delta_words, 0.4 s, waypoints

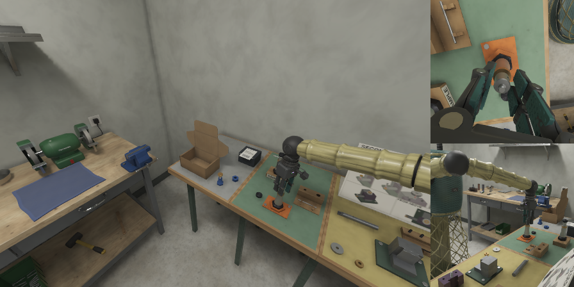R 313 594 573, 0 100 0, -90 0 -43, 32. Camera 724, 0 52 85, 100 0 0

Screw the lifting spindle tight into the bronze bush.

R right 0 tipaway 0 close 32
